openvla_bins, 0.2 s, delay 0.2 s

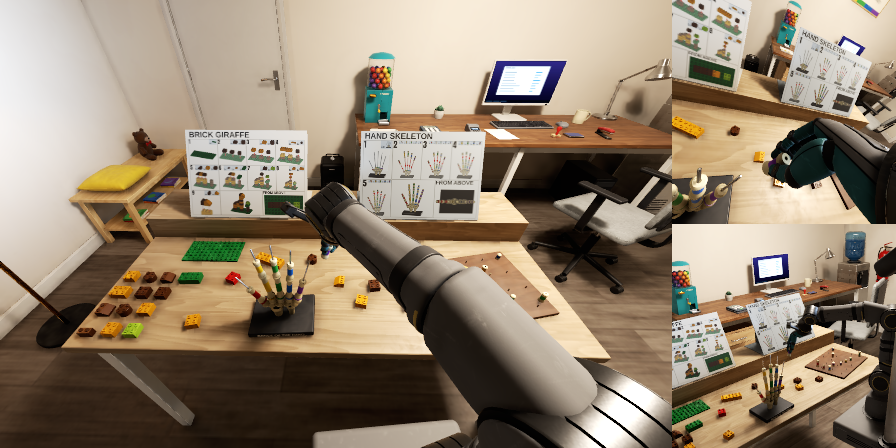R -19 55 578, -32 69 65, 54 -43 72, 5, tips 13 31 104, 21 48 105, 5 49 106. Base. Camera 1415, 0 -79 -62

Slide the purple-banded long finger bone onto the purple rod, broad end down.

125 128 128 128 128 128 0 128 128 128 128 128 128 128 128 128 128 128 128
